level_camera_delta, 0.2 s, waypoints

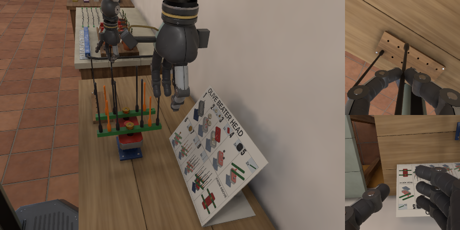R 19 268 432, -1 100 0, -30 -1 95, 34, tips 0 -26 145, 23 25 147, 0 26 147, -23 25 147. L -248 506 1106, -7 100 7, 67 9 -74, 1, tips 0 11 145, 23 -94 137, 0 -8 146, -23 -91 138. Base. Camera 746, 4 59 81, 100 -8 0

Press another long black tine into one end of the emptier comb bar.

R501500500500500500501t500500500i500501500m500500500r500499500 L541476471501502500499t500492497i500507504m500511495r500506504 B500500500
